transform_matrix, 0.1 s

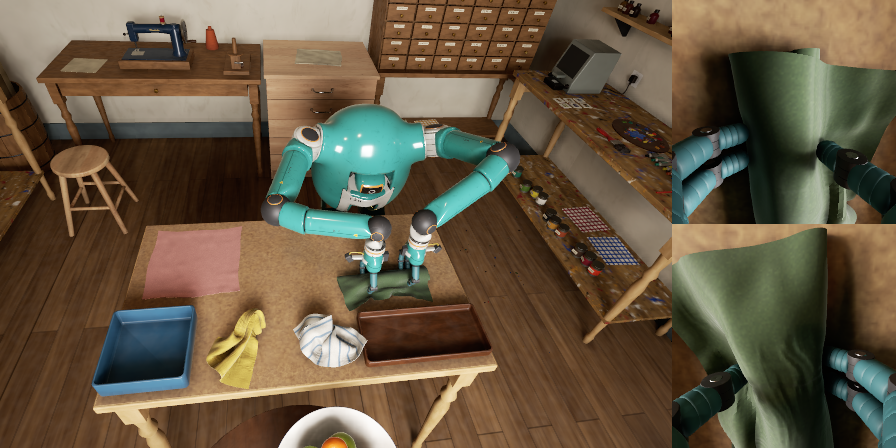R 513 -66 16, 0 0 -100, -100 0 0, 54, tips 0 -35 143, 12 35 144, -12 37 145. L 498 66 19, 0 -2 -100, 100 0 0, 51, tips 0 34 141, 12 -35 142, -12 -35 143. Base. Camera 1262 -337 1000, -71 14 -69, 13 99 7
right matrix: -0.002 -1.000 -0.001 0.513 -1.000 0.002 0.003 -0.066 -0.003 0.001 -1.000 0.016; gripper: 0.054; thumb: 0.000 -0.035 0.143; index: 0.012 0.035 0.144; middle: -0.012 0.037 0.145
left matrix: 0.000 1.000 0.000 0.498 1.000 0.000 -0.016 0.066 -0.016 0.000 -1.000 0.019; gripper: 0.051; thumb: 0.000 0.034 0.141; index: 0.012 -0.035 0.142; middle: -0.012 -0.035 0.143
base: 0.000 0.000 0.000

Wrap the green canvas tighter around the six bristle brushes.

right matrix: -0.003 -1.000 -0.002 0.513 -1.000 0.003 0.003 -0.066 -0.003 0.002 -1.000 0.015; gripper: 0.051; thumb: 0.000 -0.033 0.142; middle: -0.012 0.036 0.144
left matrix: 0.000 1.000 -0.001 0.498 1.000 0.000 -0.016 0.066 -0.016 -0.001 -1.000 0.019; index: 0.012 -0.035 0.143
